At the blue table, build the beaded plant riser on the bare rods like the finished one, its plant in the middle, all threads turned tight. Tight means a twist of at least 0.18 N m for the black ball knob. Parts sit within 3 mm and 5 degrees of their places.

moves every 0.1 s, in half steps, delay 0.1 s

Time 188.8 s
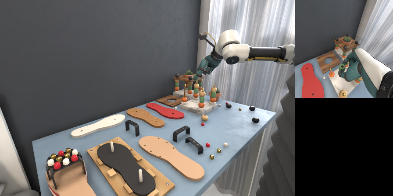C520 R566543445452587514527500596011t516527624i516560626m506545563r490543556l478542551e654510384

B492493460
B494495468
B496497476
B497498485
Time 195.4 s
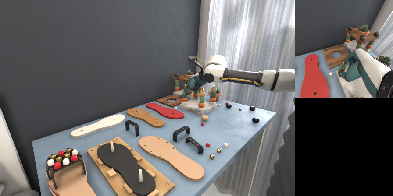C520 R550566447451587505511500599012t515526624i515560626m506545563r490543556l478542551e626529361

R499434498t500495500i499505500
R500416497t500484500i500520499m500499505r500500503l500499503
R501410492502496499500t500483500i500522500m500499504r500499504
R504418482500492497500t500489500m500499508r500498507l501498506
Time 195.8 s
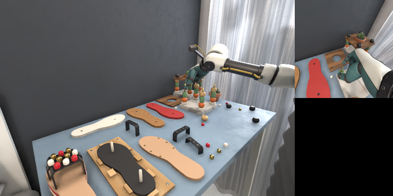C520 R550555447450587506511500599021t515520625i515568626m506545564r490542556l478541551e627529363

R511432465498486494500i500507500m500499507r500499504l500499503
R515440447499480491500m500500506r500500504
R520460436500476490500r500500502l500500502
R520478433500474490500m500500502r500500502
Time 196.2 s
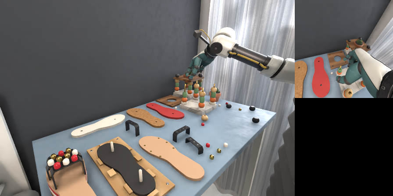C520 R552540439454589500500500600040t516509625i515585626m506543573r490541563l478540556e629528364

R520510433500472490500r500500502
R519536431500472490500r500500502l501500502
R521556427502472489500
R522566425502472489500r500499501
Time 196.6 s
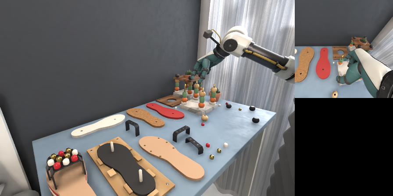C520 R557542427461592494483500599040t516509625i515585626m506543574r490541565l478539558e637530357

R520574429503472490500
R519580434503474490500
R515584452502482493500
R507582472502490496500
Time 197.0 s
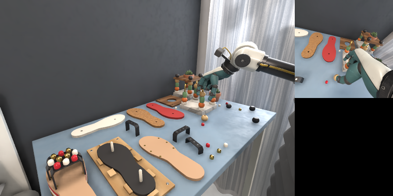C520 R562559411470595488463500593040t516509625i515585626m506543574r490540566l479539559e644532343

R503568488500494497500
R499546496
R497522500
hold
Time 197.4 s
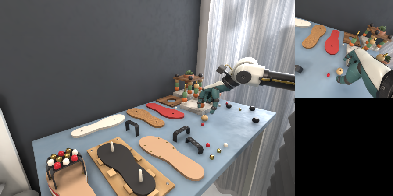C520 R563572408472595488459500591040t516509625i515585626m506543574r490540566l479539559e646531337

hold
hold
hold
hold
R497498500
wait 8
R500512500t500504500i500496500
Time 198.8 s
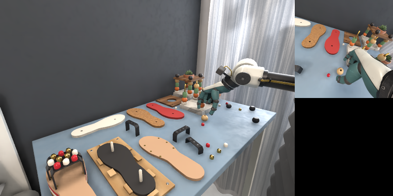C520 R563573409472595488460500591040t516509625i515585626m506543574r490540566l479539559e645531337

R500526500
R500532500i500496500
R500532500t500503500i500495500
R500530500t499503500i500495500
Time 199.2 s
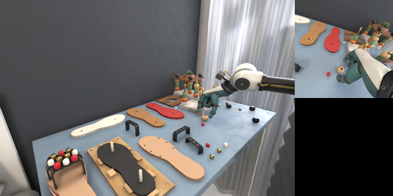C520 R563578409472595488459500591034t516512625i515580626m506543574r490540566l479539559e645531337

R499524498t500503500i500495500
R499514498t500504500i500494500
Rt500504500i500494500
Rt500504500i500494500
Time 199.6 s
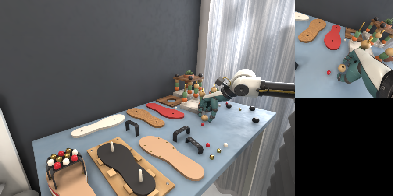C520 R564583409472595488459500591028t515516625i515575626m506543574r490540566l479539559e645532337

Rt500504500i500494500
Rt500505500i500494500
Rt500505500i500494500
Rt500505500i500494500
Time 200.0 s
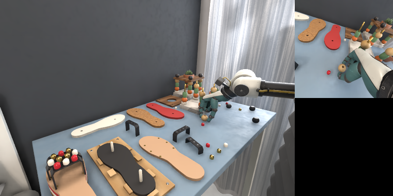C520 R564583409472595488460500591018t515521625i515566626m506543574r490540566l479539559e645531337

Rt499505500i500493500
Rt500503499i500496499
Rt500507498i501492497m500500498r500500498l500500499
Rt501512497i502490496m500500497r500500497l500500497
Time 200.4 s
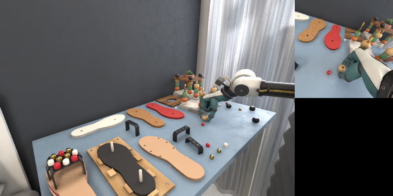C520 R564583409472595488460500591015t515523625i515563626m506543574r490540566l479539559e645531337

hold
Rm500500497r500500497
R499488498i501490498m500500497r500500497l501501498
R499472498t502512498m500500497l501501498
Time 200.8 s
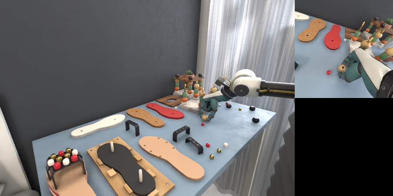C520 R564583409472595488460500591014t515524624i516562625m507543571r490540563l479540556e645531337

R497448500i501490497m500500497r500500497l501501498
R497422500m500500497l500500498
R498406504m500500497r500501497l500500498
R495402511
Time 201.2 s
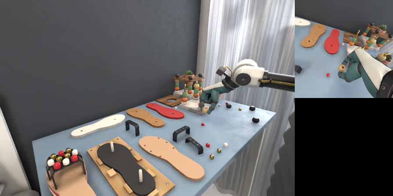C520 R563571409472595488460500592014t515524624i515562625m507544567r490540560l479540554e646531337

R491408529m500500497r500501498l500501498
R487414549
R484420566
R481424573m500501499r499501499
